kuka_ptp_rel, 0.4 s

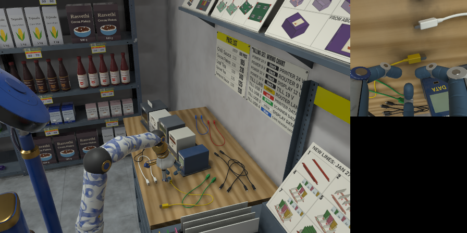R joints -31 10 -1 98 -7 57 -13, 487 213 902, 26 3 -96, 67 71 21, 27, tips 0 -21 133, 18 10 132, -19 11 133. Torso joints 328. Base. Camera 69 -774 1790, 36 81 -46, 91 -42 -2

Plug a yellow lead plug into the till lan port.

PTP_REL {A1 -1.91, A2 -2.45, A3 1.29, A4 4.06, A5 -7.19, A6 -5.16, A7 -4.51}
